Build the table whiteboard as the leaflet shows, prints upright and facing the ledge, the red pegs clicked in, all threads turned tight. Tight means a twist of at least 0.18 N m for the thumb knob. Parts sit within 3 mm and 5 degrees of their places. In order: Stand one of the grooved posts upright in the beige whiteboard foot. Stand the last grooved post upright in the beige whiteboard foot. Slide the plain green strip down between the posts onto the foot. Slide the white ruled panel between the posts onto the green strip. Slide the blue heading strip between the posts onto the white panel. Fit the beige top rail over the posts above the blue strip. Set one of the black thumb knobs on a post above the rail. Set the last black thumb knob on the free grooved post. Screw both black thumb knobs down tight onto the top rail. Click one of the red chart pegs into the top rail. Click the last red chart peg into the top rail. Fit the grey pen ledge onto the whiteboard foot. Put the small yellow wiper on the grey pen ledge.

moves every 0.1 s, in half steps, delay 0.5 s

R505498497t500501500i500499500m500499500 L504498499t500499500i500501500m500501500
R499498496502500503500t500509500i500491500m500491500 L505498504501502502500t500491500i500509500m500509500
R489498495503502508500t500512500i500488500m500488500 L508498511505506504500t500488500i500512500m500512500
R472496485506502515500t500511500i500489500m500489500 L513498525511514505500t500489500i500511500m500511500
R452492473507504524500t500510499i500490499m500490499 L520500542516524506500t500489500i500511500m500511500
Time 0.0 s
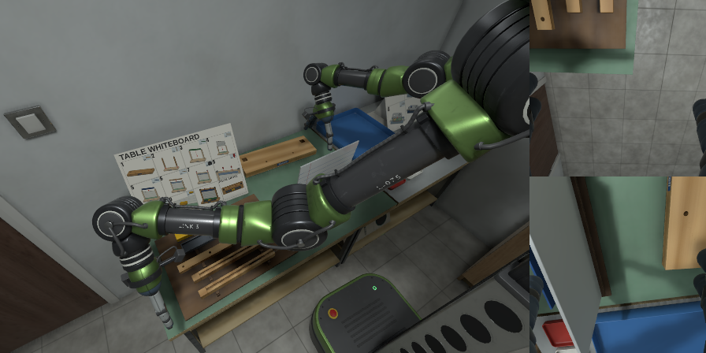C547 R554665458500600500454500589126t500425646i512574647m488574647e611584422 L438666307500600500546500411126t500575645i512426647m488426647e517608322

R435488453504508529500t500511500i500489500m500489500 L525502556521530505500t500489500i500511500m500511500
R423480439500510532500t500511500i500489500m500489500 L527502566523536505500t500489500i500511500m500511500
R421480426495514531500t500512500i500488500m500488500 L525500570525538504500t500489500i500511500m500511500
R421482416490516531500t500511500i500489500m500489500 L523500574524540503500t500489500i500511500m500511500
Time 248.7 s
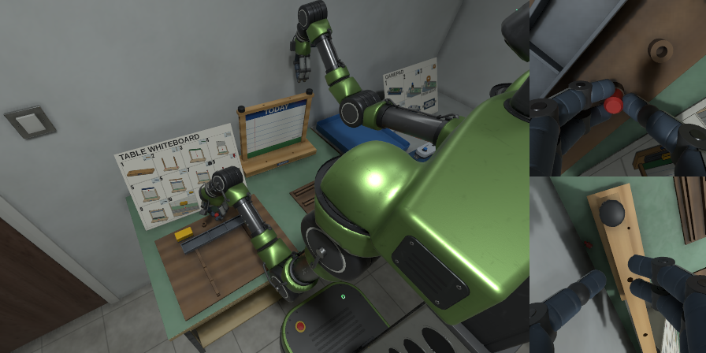C547 R536627504503599487527487405019t500481645i512517646m488517647e578621437 L455710395500600500406500533006t500511645i512489646m488488646e521686325

L502468499i500506498
hold
hold
Lm500507498
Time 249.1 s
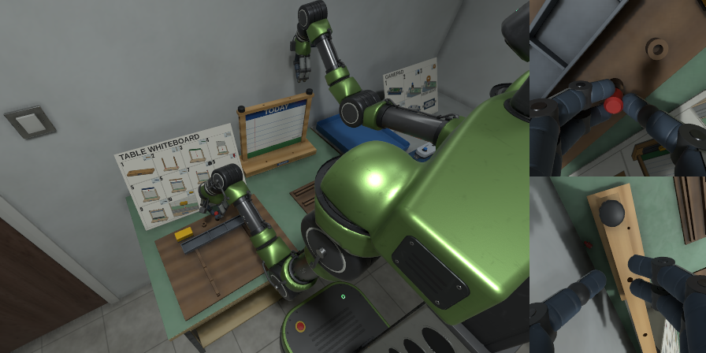C547 R536627504503599487527487405019t500481645i512517646m488517647e578621437 L455706395500600500406500533006t500512645i512489646m488488646e520685326

hold
hold
R499500494499500506500t500491500i500509500m500509500 L506488510500502500500t500493497m500507497
R494500487497498511500t500483500i500517500m500517500 L514476522498506501500t500492497i500507498
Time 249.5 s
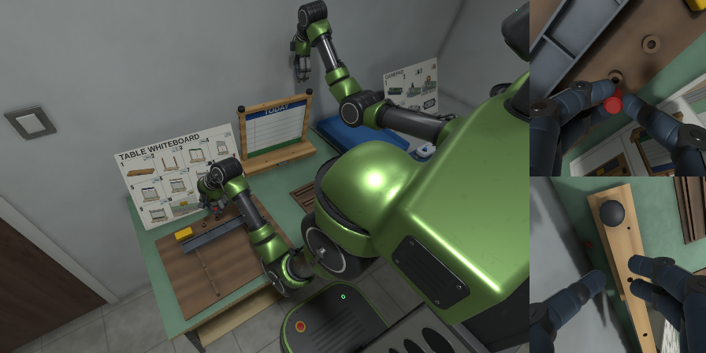C547 R536627504503599487527487405019t500481645i512517646m488517647e578621437 L455701395500600500406500533005t500511645i512489646m488488646e518685328

R487502475495498522500t500479500i500522500m500522500 L524456546498510501500
R479502466494496532500 L534438566498514501500
R475504459492496540500 L541424581500516500500
R472504454490494544500 L548416588500516500500
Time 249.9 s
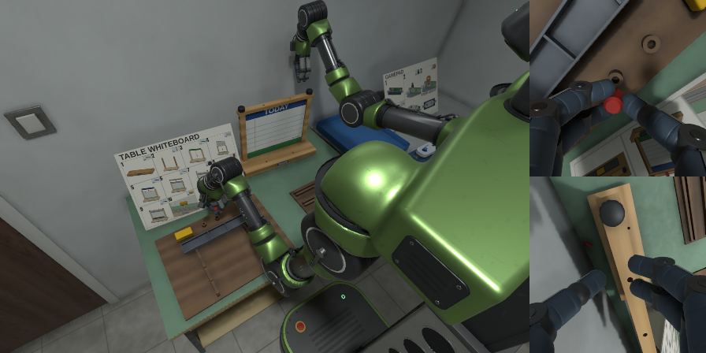C547 R536627504503599487527487405019t500481645i512517646m488517647e578621437 L455700395500600500406500533005t500511645i512489646m488489647e518685328

R471504452489494547500 L549414590500518500500
R471504452489494547500 L551412591500518500500
R471506452489494547500 L551414591500518500500
R468506452491494546500 L553412590500518500500
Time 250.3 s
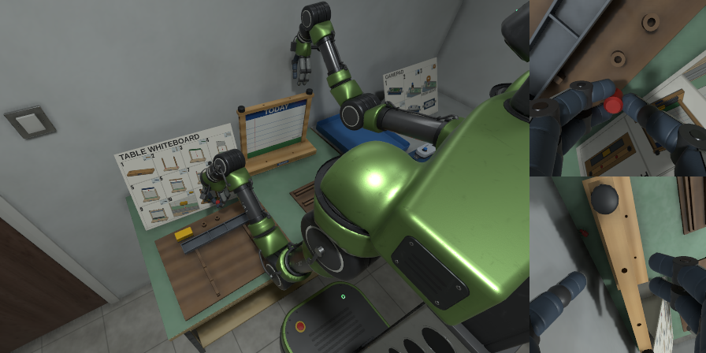C547 R533628501493599485530488405058t500462645i512537647m488537647e580625437 L457695401499600499407500537005t500511645i512489647m488489646e517683333

R468506452491494546500 L553414590500518500500
R468504452491494546500 L555412588500518500500
R469504453490494544500 L555414588500520500500
R473504456489494542500 L555414588500520500500
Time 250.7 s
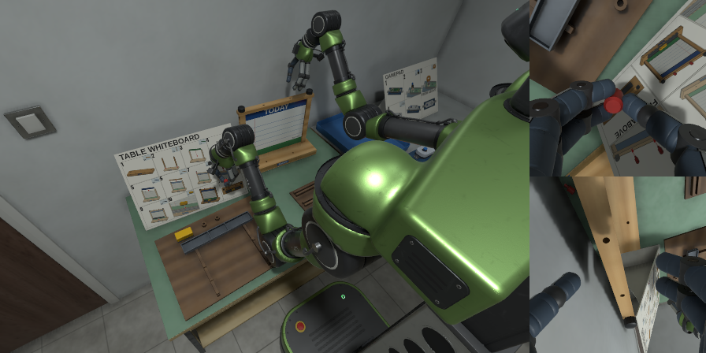C547 R527629494469593479535491407064t500459645i512540646m488540647e585634435 L465681416499600499411500546005t500511645i512489647m488489646e514677347

R477504463491496534500 L553416590500522500500
R483502473494496525500 L552416592500522500500
R489500483497498514500 L551418593501522497500
R496500490 L550420596501524497500
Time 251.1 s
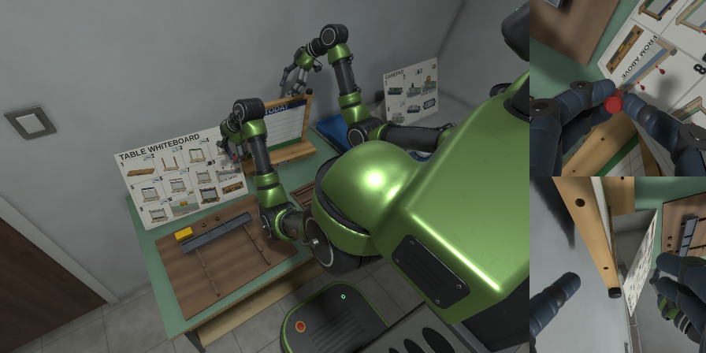C547 R521629486447581473540496409064t500459645i512540646m488540647e589644432 L474667431499600498417500555005t500511645i512489647m488489646e513668362

R500498496499500503500 L548426600501526497500
L548432604501528497500
L547442607500530496500
L548456604500532496500
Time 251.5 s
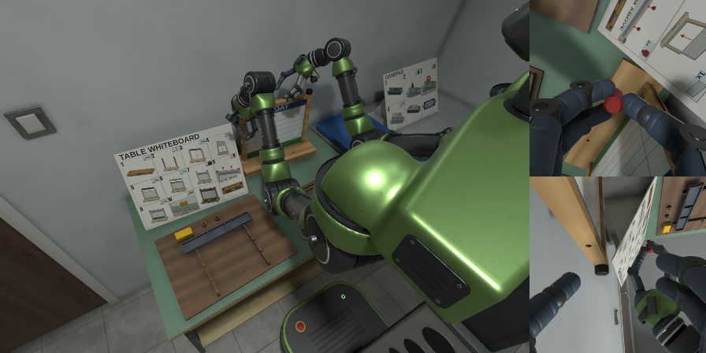C547 R517630480433567468543500410064t500459645i512540646m488540647e593652427 L482653447498600498424500565005t500511645i512489647m488489646e515656375

L541476590500530496500
L534494571501526494500
L519508542501518497500
L508514521
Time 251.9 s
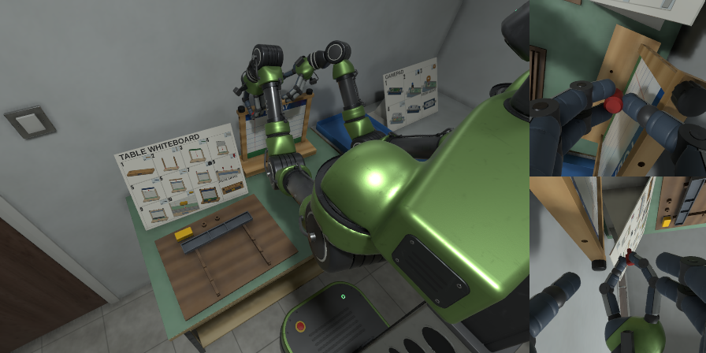C547 R516630479431564467543500410064t500459645i512540646m488540647e594653427 L490641464500600497434502575005t500511645i512489647m488489646e517640387

hold
hold
hold
hold
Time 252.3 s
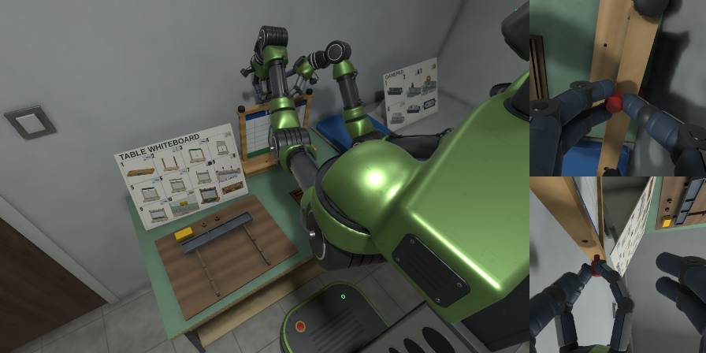C547 R516630479431564467543500410064t500459645i512540646m488540647e594653427 L498635480502600496448505586005t500511645i512489647m488489646e519624395

hold
hold
R498500497 L500500496
Lt500493498i500507497
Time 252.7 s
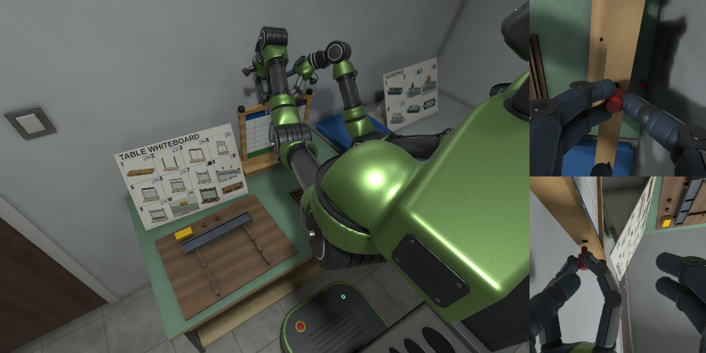C547 R516630479431564467544500410064t500459645i512540646m488540647e594653427 L499637483502600496452505588005t500511645i512489647m488489646e520622395

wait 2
L500500496
L500504496
R497500495 L499506494
R493502493 L500508496
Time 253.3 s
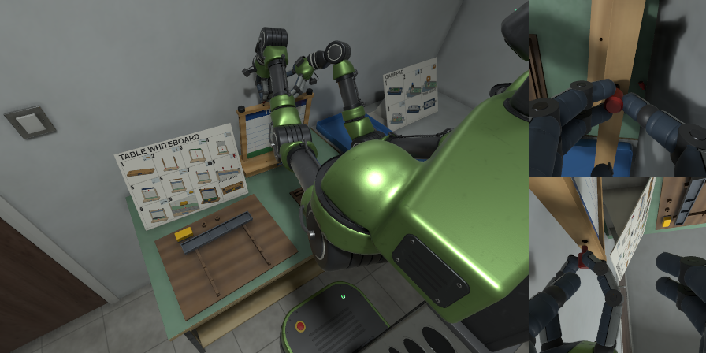C547 R516630479431564467543500410064t500459645i512540646m488540647e594654427 L499638483502600496452505588005t500511645i512490646m488489646e520623395

R484508489 L500508496
R476512484 L500508496
R470514481 L500506496
R468514482
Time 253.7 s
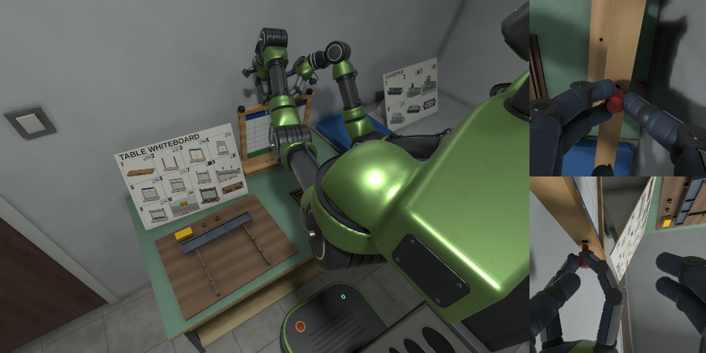C547 R516630479431564467544500410064t500459645i512540646m488540647e593654427 L499638483502600496452505588005t500512646i512490646m488489646e520623395

R469514484
R471514483
R473512484
R477508486
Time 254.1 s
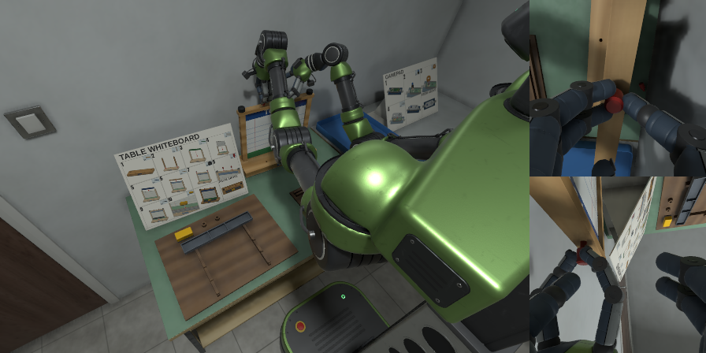C547 R513632477431564467544500410064t500459645i512540646m488540647e593654426 L499640483502600496452504588005t500511646i512490646m488489646e520624395

R482506490
R486504490
hold
R497500495
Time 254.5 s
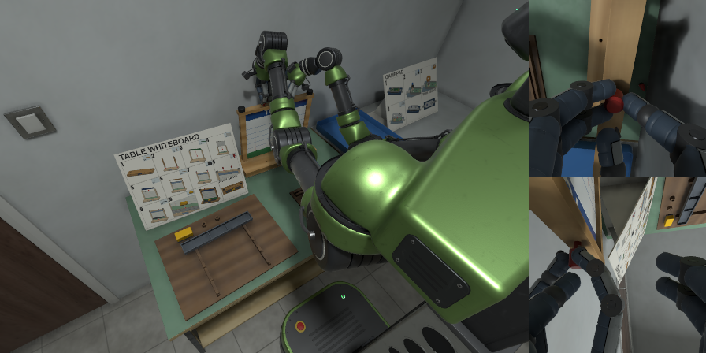C547 R508634475431564467544500410064t500459645i512540646m488540647e590655423 L499640483502600496452504588005t500511646i512490646m488490646e520625394

hold
hold
R499500498
R499502498
